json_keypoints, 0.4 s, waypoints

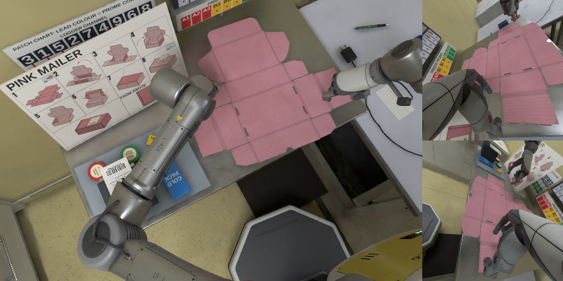R 482 -198 66, -2 -17 -99, 41 90 -16, 38, tips 13 13 128, 16 89 129, 7 47 80, -11 44 71. L 604 195 70, -8 17 -98, -43 88 19, 39, tips 13 -13 128, 16 -88 129, 7 -47 80, -11 -43 71. Base. Camera 260 298 975, 26 -10 -96, -37 -93 0
{"right": {"points": [484.4, -178.1, 183.8, 469.8, -224.5, 70.3, 493.8, -172.3, 60.8], "thumb": [13.0, 13.1, 127.9], "index": [16.4, 88.6, 129.3], "middle": [6.8, 46.6, 79.8], "ring": [-10.7, 43.6, 71.2]}, "left": {"points": [613.0, 174.6, 187.6, 590.8, 221.3, 75.3, 616.2, 169.1, 64.1], "thumb": [12.9, -12.5, 128.2], "index": [16.4, -88.5, 129.4], "middle": [6.6, -47.2, 80.3], "ring": [-10.9, -43.2, 71.4]}, "base": [0.0, 0.0, 0.000]}

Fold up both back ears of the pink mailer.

{"right": {"points": [624.3, -150.8, 191.0, 625.5, -167.9, 68.6, 644.1, -112.5, 75.2], "thumb": [12.8, 13.1, 128.3], "index": [15.9, 89.1, 129.4], "middle": [6.8, 46.9, 79.9], "ring": [-10.7, 43.7, 71.1]}, "left": {"points": [613.3, 174.8, 187.8, 591.1, 221.4, 75.5, 616.4, 169.3, 64.4], "thumb": [12.8, -12.8, 128.4], "middle": [6.6, -47.2, 80.8], "ring": [-11.0, -43.2, 71.7]}, "base": [0.1, 0.2, 0.000]}
